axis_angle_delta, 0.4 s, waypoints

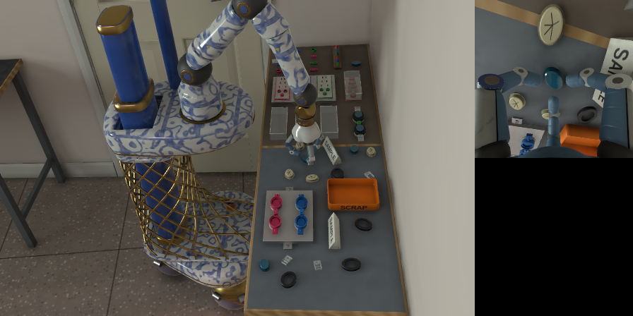R 412 -120 778, -1 0 -100, 97 -24 -1, 39, tips 0 -28 133, 23 14 132, -24 14 133. Base. Camera 453 -1505 2035, -14 73 -67, 99 10 -11

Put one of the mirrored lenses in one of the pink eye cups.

position: 0.0 0.0 -1.6; rotation: -0.15 -0.99 -0.07 0.1; thumb: 0.0 0.0 0.0; index: 0.0 0.0 0.0; middle: 0.0 -0.1 0.0
